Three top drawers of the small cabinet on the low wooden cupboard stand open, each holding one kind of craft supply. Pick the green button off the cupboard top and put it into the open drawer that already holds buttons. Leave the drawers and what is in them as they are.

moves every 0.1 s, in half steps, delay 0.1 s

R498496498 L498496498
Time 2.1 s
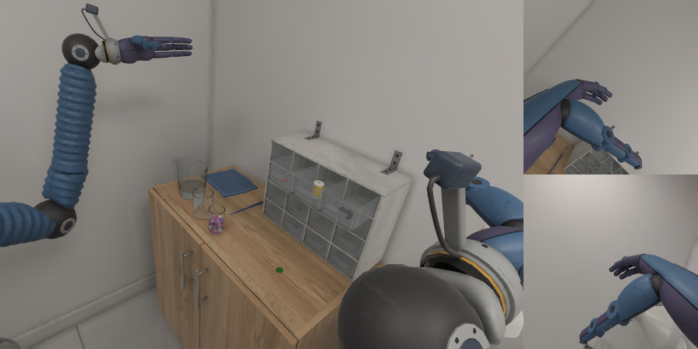C528 R571531317534483592593493464116t515473639i523611642m506611642r489611637e534640204 L446523460597490477477500403116t515527639i523389642m506389642r489389637e362645419

Li499500500m500502500
Li497500500m499521499r500512501
Li495500500m498554482r499550491
Li494500500m500567458r500572464
Li495500500m502551443r502562437
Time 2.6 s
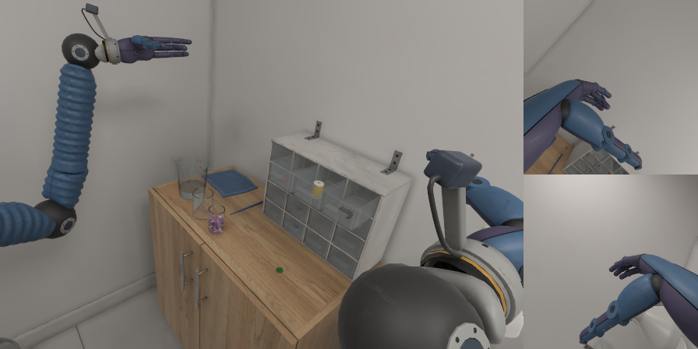C528 R571531317534483592593493464116t515473639i523611642m506611642r489611637e534640204 L446523460597490477477500403103t515527639i519389642m504430633r489423634e362645419

Lr502530445
Lr501507471
Lm500501494r501501492
Lt500499500i500501500r501500497
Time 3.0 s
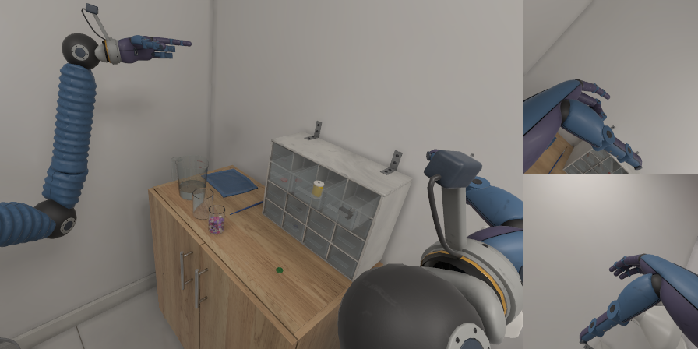C528 R571531317534483592593493464116t515473639i523611642m506611642r489611637e534640204 L446523460597490477477500403085t515527639i515389642m507466582r491469573e362645419

L500500496t500496502i500504500
L502506492502500502500t500493502i500508500r500499499
L513522483508500508500t500490502i500510500
L525540471513502515500t500489501i500510500
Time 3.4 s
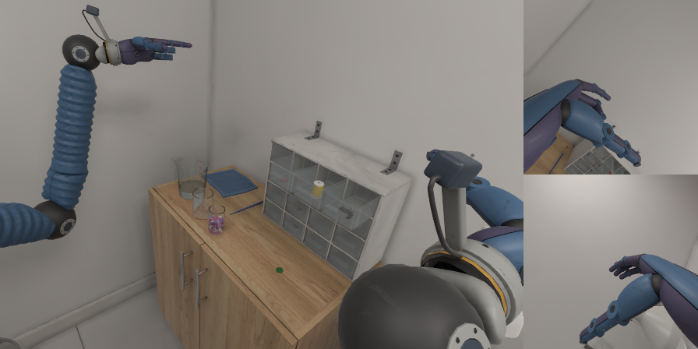C528 R572531317534483592593493464116t515473639i523611642m506611642r489611637e534640204 L446525459597491477477501403077t515522640i515395642m506466580r492469571e362646419

L538556462517502519500t500491503i500510500
L544568454521502523500t500489501i500510500
L548572450523502525500t500489501i500511500
L548574450523504525500t500489499i500511500
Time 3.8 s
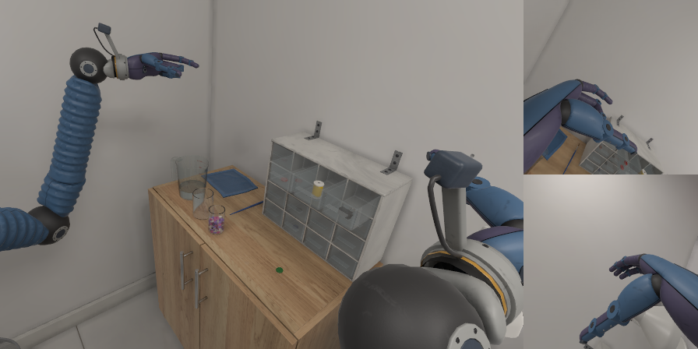C528 R572531317534483592593493464116t515473639i523611642m506611642r489611637e534640204 L455539451597509476475510404055t515508645i515408642m506466580r491468571e358650417

L548574452521504525500t500495499i500511500
L548574452521504525500t500495498i500511500
L550574450521504525500t500495498i500511500
L550574450521504527500t500495500i500511500
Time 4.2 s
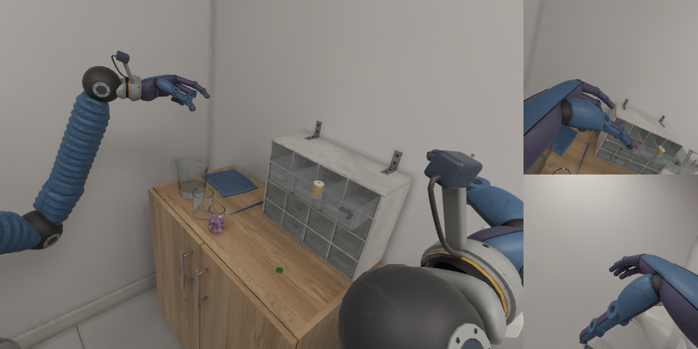C528 R572531317534483592593493464116t515473639i523611642m506611642r489611637e534640204 L466556441592530477470520407042t515501643i515423642m506466580r491468571e353653415

L550574452521504527500t500493501i500511500
L552572452519504527500t500491501i500505500
L554574452519504527500t499489501i499505500
L552574452519506525500t499488501i500503500
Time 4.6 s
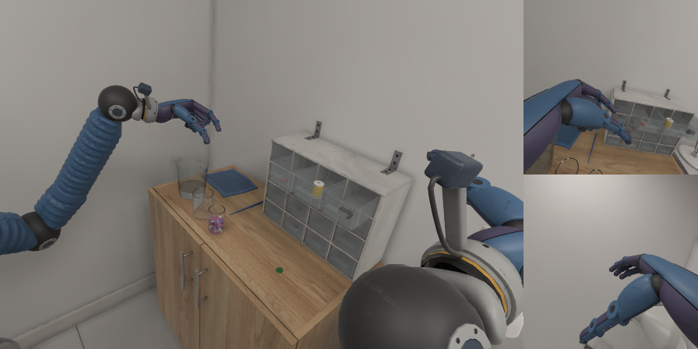C528 R572531317534483592593493464116t515473639i523611642m506611642r489611637e534640204 L477574431584551480463527411029t516493644i515434642m506465580r491468571e352654415

L552574452519506525500t499496500i500501500
L554574452519504527500t499496501i500505499m500501498r500500498
L556574454519504529500t499499500i500501500m500501501r500500499
L556576454519506529500t499495500r500501500
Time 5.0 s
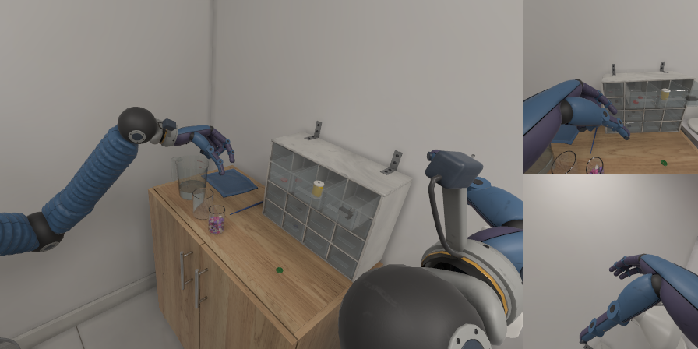C528 R572531317534483592593493464116t515473639i523611642m506611642r489611637e534640204 L488592422572568486454531417021t516487645i515438642m506465579r491468570e355654414

L556574456517506527500t499497500r500500501
L556574456515506527500t499496500
R496496500 L558574459515506529500t499495500
L558572461515506529500e550486496
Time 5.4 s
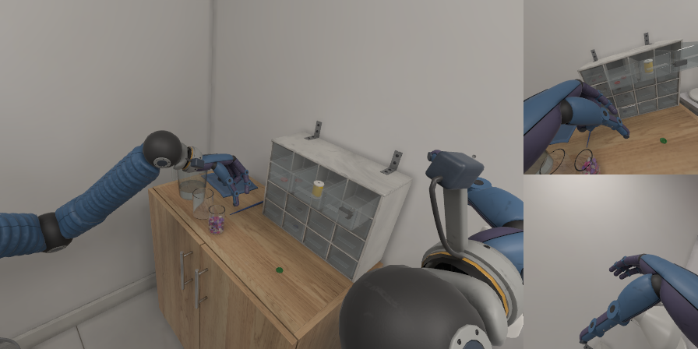C528 R572531317534483592593493464116t515473639i523611642m506611642r489611637e534640204 L500609413555583492444530423019t516485645i515437642m506464580r491469570e363653413

L558570461515506529500t499500500i500501500
L558570463513506529500t499497500i500505499m501501498r500500498
L558570465511506529500t499498500i500501500m500501500r500501500
L557568469511506529500i500502499r500501500
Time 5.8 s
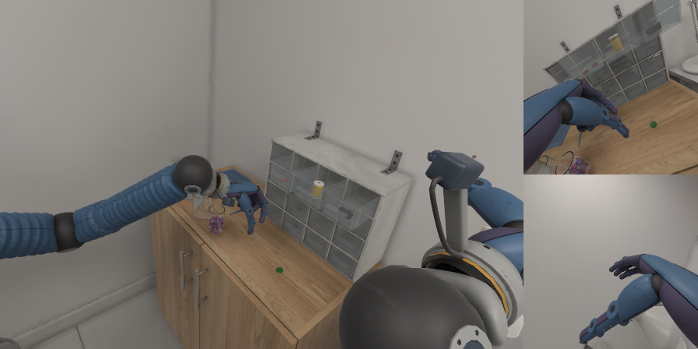C528 R572531317534483592593493464116t515473639i523611642m506611642r489611637e534640204 L512626405536593499435524428016t516483645i515439642m506464580r491468570e375651412

L559568471509506528500t499498500i500498500r500500501
L559566473507506530500i500498500
L553560476505506528500e567480479
L547546482503504522500
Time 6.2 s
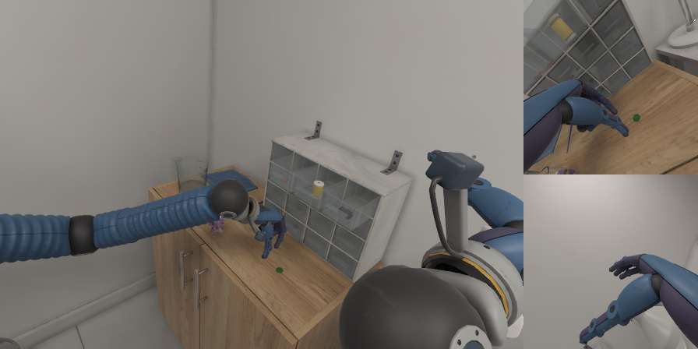C528 R572531317534483592593493464116t515473639i523611642m506611642r489611637e534640204 L524642399514599504428513432016t516482645i515438642m506464580r491469570e389648407

L529528489503502514500
L510510494502502506500
hold
hold
